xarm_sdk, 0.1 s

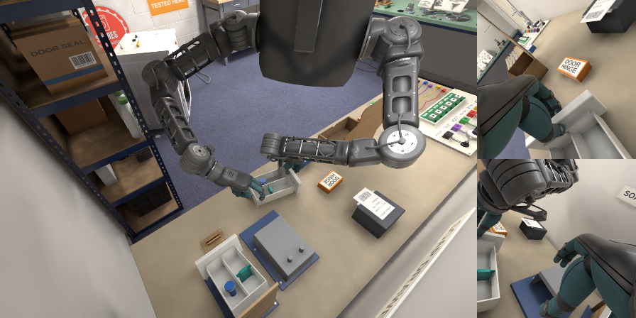R 459 -66 969, -6 31 -95, -3 95 32, 73, tips 15 3 125, 24 91 126, 7 91 126, -10 40 66. L 234 35 874, -11 -10 -99, 66 -75 0, 11, tips 15 -34 124, 23 -60 125, 6 -60 125, -10 -43 56. Base. Camera 864 96 1602, -62 -29 -72, -37 93 -6
right.set_servo_cartesian([458.9, -66.2, 968.6, 161.6, -2.6, -177.2])
right.set_gripper_position(649)
right.move_thumb(15.1, 2.9, 124.6)
right.move_index(23.8, 91.1, 125.5)
right.move_middle(6.6, 91.3, 125.6)
right.move_ring(-9.8, 40.3, 65.7)
left.set_servo_cartesian([234.0, 34.8, 874.4, 179.8, 8.7, 41.3])
left.set_gripper_position(96)
left.move_thumb(14.7, -34.5, 124.0)
left.move_index(23.3, -60.4, 125.3)
left.move_middle(5.7, -60.3, 124.8)
left.move_ring(-10.1, -43.1, 55.9)
base.move(0.0, 0.0, 0.0)

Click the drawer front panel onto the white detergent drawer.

right.set_gripper_position(653)
right.move_thumb(15.2, 2.6, 124.6)
right.move_index(23.8, 90.8, 125.5)
right.move_middle(6.6, 91.5, 125.6)
right.move_ring(-9.8, 40.9, 66.3)
left.set_servo_cartesian([234.0, 34.7, 873.3, 179.8, 8.7, 41.3])
left.set_gripper_position(0)
left.move_thumb(16.7, -61.5, 113.0)
left.move_index(21.3, -46.4, 119.3)
left.move_middle(5.7, -47.3, 118.7)
base.move(0.0, 0.1, 0.0)
